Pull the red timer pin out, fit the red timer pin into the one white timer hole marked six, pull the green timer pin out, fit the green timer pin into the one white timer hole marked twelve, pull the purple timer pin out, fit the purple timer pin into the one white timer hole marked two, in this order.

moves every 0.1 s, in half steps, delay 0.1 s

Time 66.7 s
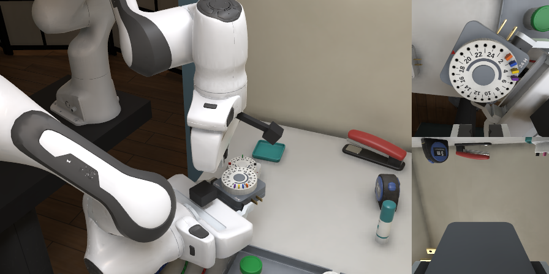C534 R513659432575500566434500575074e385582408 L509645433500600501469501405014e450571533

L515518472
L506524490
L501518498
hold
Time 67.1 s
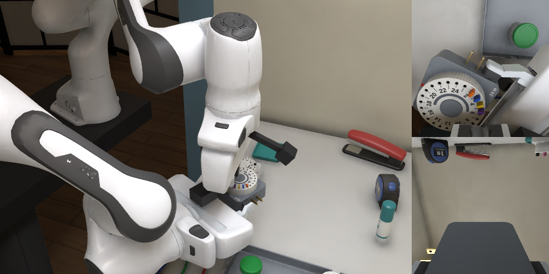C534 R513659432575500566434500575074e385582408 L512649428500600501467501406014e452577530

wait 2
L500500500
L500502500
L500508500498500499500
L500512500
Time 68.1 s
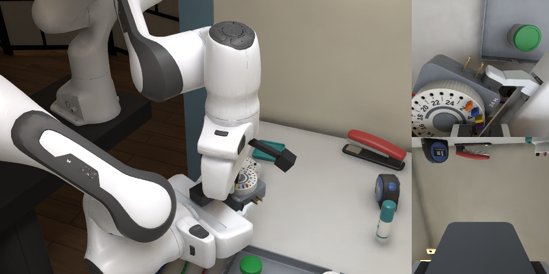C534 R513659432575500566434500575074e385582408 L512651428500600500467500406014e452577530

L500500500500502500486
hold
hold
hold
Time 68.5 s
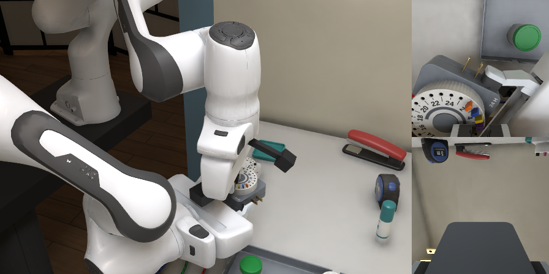C534 R513659432575500566434500575074e385582408 L512651428500600500466500406010e452577530

hold
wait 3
L500492500
L500484500
R500500500 L500472500
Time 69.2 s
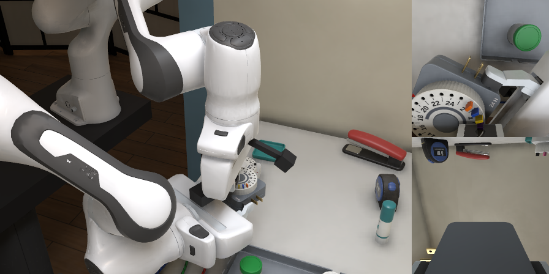C534 R513658432575500566434500575074e385582408 L512651428500600500466500406005e452576530

L500464500
L500460504
L499468516
L502482539502504501500
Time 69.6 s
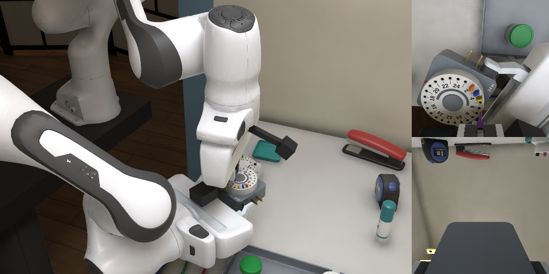C534 R513659432575500566434500575074e385582408 L512643428501600500466500406005e451573532

L505490560500508500500
L507498580499508502500
L507502591499510502500
L506512593502510501500
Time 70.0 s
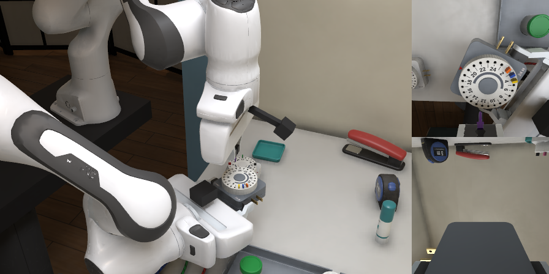C534 R513659432575500566434500575074e385582408 L513642445500600499460499409005e448562543

L503522586502510501500
L504540578502510501500e483474532
R500500500 L507552572500510500500
L503566563501510498500
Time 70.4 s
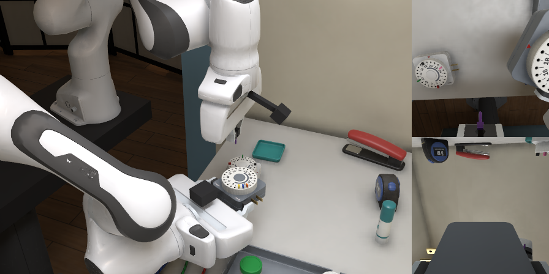C534 R513659432575500567433500575074e385582408 L514648461500600499453499412005e445556551

L505574557501510498500
L502578550502510501500
L504574547500508500500
L502560532500506500500
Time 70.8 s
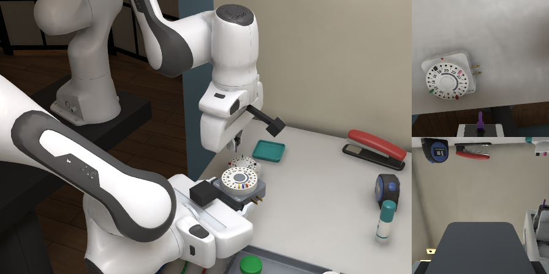C534 R513659432575500566434500575074e385582408 L515666474500600500446500416005e447556553

L501546517
L500536507
L501530503
L500518500
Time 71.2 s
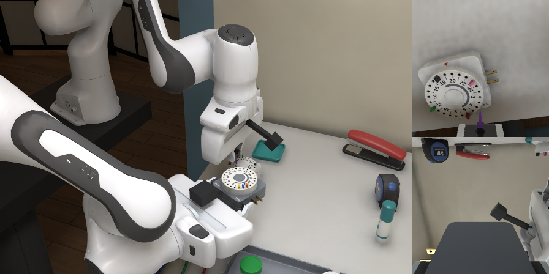C534 R513659432575500566434500575074e385582408 L515674477500600500445500416005e450558551

hold
L500500500498502499500
hold
L500500500500500500500
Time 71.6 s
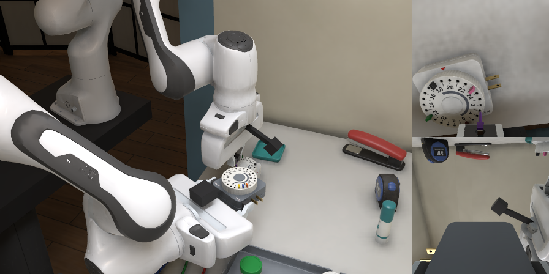C534 R513659432575500566434500575074e385582408 L515676477500600499444500417005e451559551

hold
L498506499
L497510501
L499512502
L500510500
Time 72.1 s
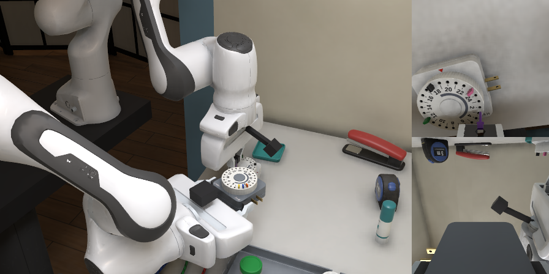C534 R513659432575500566434500575074e385582408 L515677477500600500444500417005e451559550

L500510500
L500508500
hold
hold
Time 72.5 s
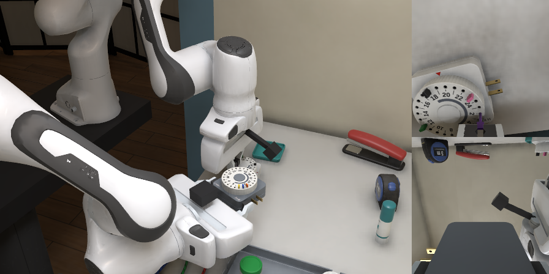C534 R513659432575500566434500575074e385582408 L515679477500600500444500417005e452560550

hold
L500506500
L500510500
L500512500
L500512500
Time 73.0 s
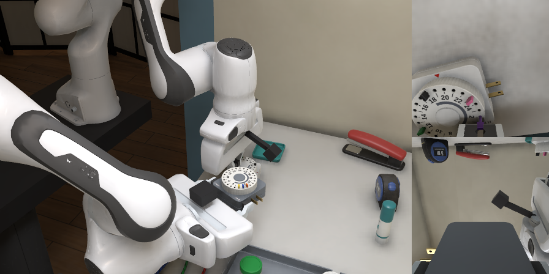C534 R513659432575500566434500575074e385582408 L515680477500600499444500417005e452560549

L500512500502500501500
L499510502
L499504502
L499502502
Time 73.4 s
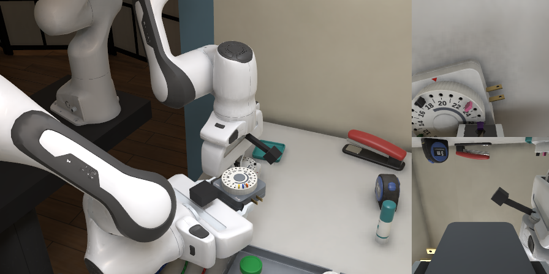C534 R513659432575500566434500575074e385582408 L515681477500600500444500417005e453561549

hold
hold
L500500500500500500510
L500500500500500500509
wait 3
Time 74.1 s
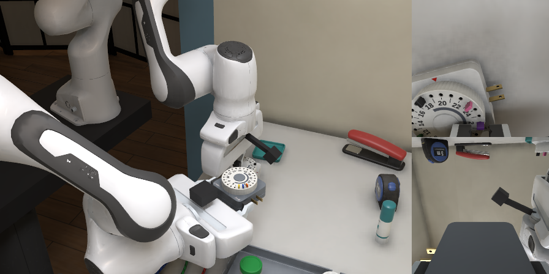C534 R513659432575500566434500575074e385582408 L515681477500600500444500417014e453561549

L500500500
L500492500
L500476500
L500456496500498500540
L499442490500496500540
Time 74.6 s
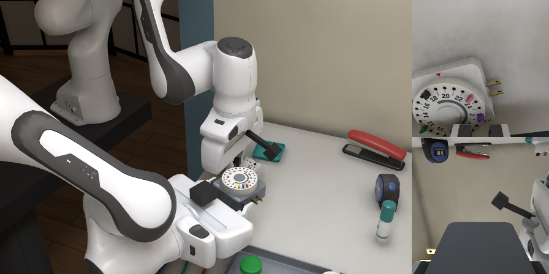C534 R513659432575500566434500575074e385582408 L515676477500600500445500417014e451559550

L500428481500492500540
L500414469500486500540
L501410461500484500540
L501414453500484500530
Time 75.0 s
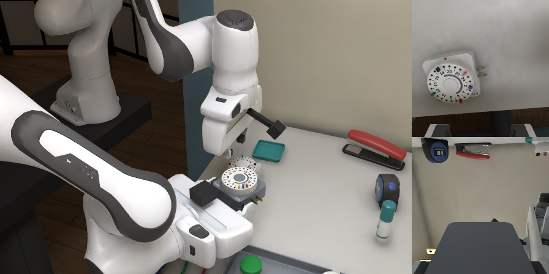C534 R513659432575500566434500575074e385582408 L515658470501600499453500412068e446555553

L502430447502478501500
L501444437502470501500
L500462427500462500500
L501478418500454500500e510534450
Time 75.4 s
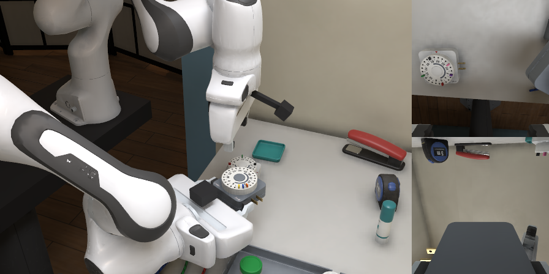C534 R513659432575500566434500575074e385582408 L515645455500600500479500402080e446558549

L501492411500452500500
L500498408500454500500
L501506423498460499500
L500516443498472499500
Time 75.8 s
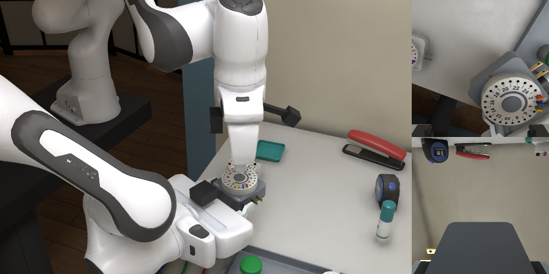C534 R513659432575500566434500575074e385582409 L515645438500600501510501400080e450568536

L501526468498484499500
L501534487
L499538497
L500536500
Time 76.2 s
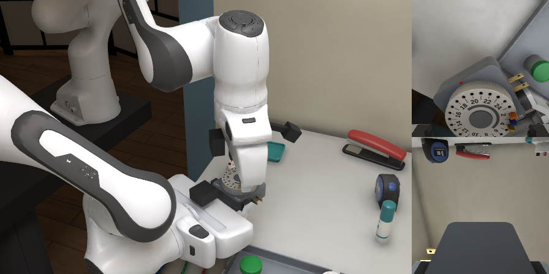C534 R513659432575500566434500575074e385582408 L515651434500600500517500401080e451573532

L502526501500500500460
L502512501500500500460
L500500500500500500460
hold
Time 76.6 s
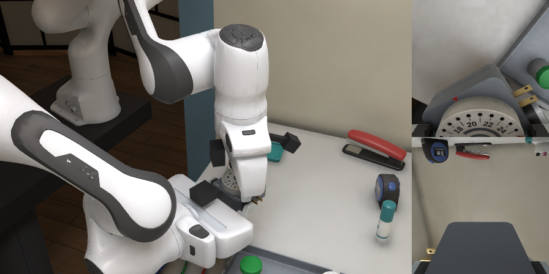C534 R513659432575500566434500575074e385582408 L515655434500600500517500401067e452574532

L500500500500500500460
L500500500500500500490
L500500500500500500490
L500500500500500500490
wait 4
R500500500500500500510
hold
hold
hold
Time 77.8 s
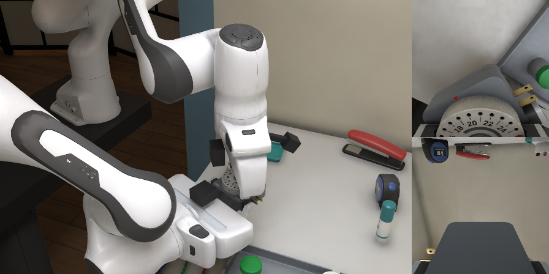C534 R513659432575500566434500575080e385582408 L515655434500600500517500401066e452574532

R494498494 L507498504
R485498486 L518494516
R472496473 L529494525500502500500
R456492461 L533498530500506500500
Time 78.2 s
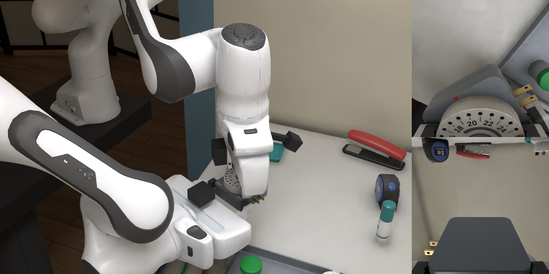C534 R511658430575500566434500575080e383580407 L518654436500600500517500401066e453573533

R446492450 L531508526500518500500
R446492450 L529516522500536500500
R454494460 L525524520500548500500
R467494470 L523528519499550502500
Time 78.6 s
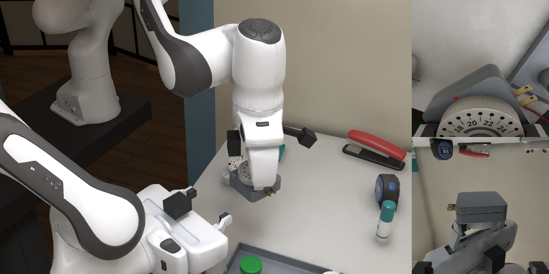C534 R500657420575500566434500575080e377573404 L525657442500600500496500400066e456574535

R482496484 L524528517499550502500
L526530519500550500500
L524532517500552500500
L522530518500552500500e514510504
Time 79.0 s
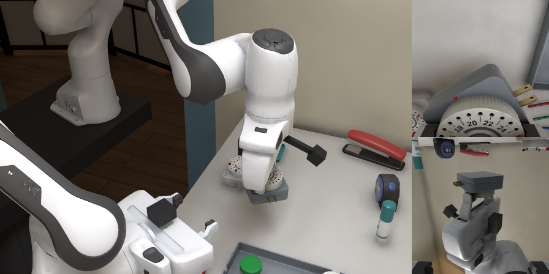C534 R496656417575500566434500575080e375572403 L530663446500600500457500410066e461577537

L523528516498550499500
L519530514498550499500
R500500500 L519534514500546500500
L514536511500538500500
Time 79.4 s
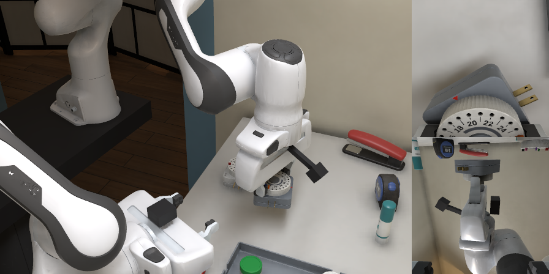C534 R496656417575500566434500575080e375572403 L535670449500600500425500434066e465579538

R498500499 L511538509500526500500
L509542508
L507542504
L503538502500500500500
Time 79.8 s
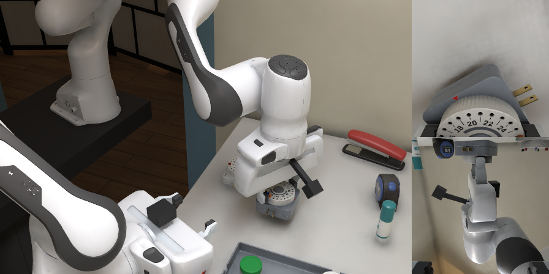C534 R496656417575500566434500575080e375572403 L537679451500600500416500446066e468584537

L502528501
L500516500
L500506500
hold
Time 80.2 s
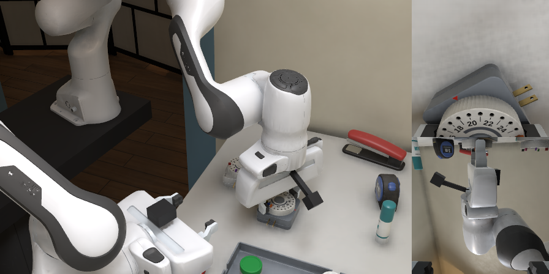C534 R496656417575500566434500575080e375572403 L537685451500600500416500446066e469586536

hold
L500502500500502500514
hold
hold
hold
